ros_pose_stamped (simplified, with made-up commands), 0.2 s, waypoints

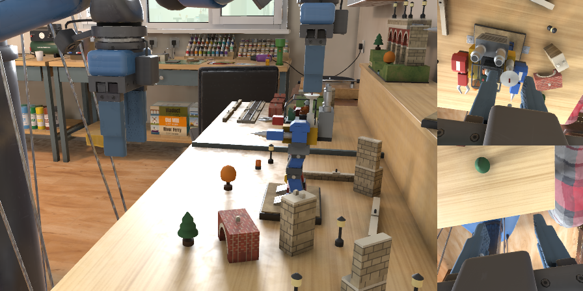R 299 -221 978, 0 0 -100, 0 -100 0, 60. L 547 -33 1036, 0 0 -100, 0 -100 0, 33. Base. Camera 540 -748 1138, -20 94 -29, 98 20 0
right_pose: {position: {x: 0.2995, y: -0.2214, z: 0.9777}, orientation: {x: 1.000, y: 0.000, z: -0.002, w: 0.001}}
right_gripper: {position: 0.0604}
left_pose: {position: {x: 0.5471, y: -0.0332, z: 1.0364}, orientation: {x: -1.000, y: 0.001, z: 0.001, w: 0.000}}
left_gripper: {position: 0.0333}
base: {forward: 0.0000, left: 0.0000, turn_left: 0.000}

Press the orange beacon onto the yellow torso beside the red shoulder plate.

right_pose: {position: {x: 0.2994, y: -0.2213, z: 0.9780}, orientation: {x: 1.000, y: 0.000, z: -0.002, w: 0.001}}
left_pose: {position: {x: 0.5457, y: -0.0306, z: 1.0521}, orientation: {x: -1.000, y: 0.001, z: 0.001, w: 0.000}}
base: {forward: 0.0001, left: 0.0000, turn_left: 0.000}
